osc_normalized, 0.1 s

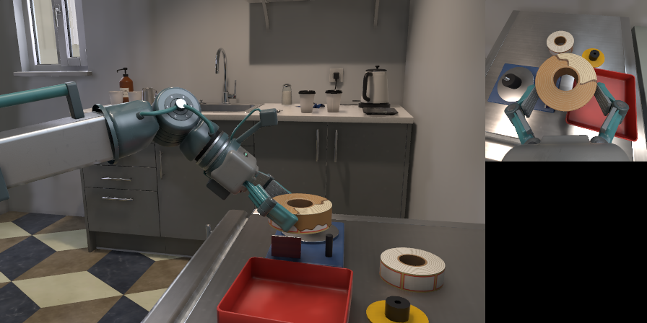R 678 538 117, 75 15 -64, 19 -98 -1, 93. Camera 759 -88 346, -23 94 -23, 97 24 -1

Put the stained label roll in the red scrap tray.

[-0.003, -0.118, -0.030, -0.005, -0.001, -0.082, -0.75]
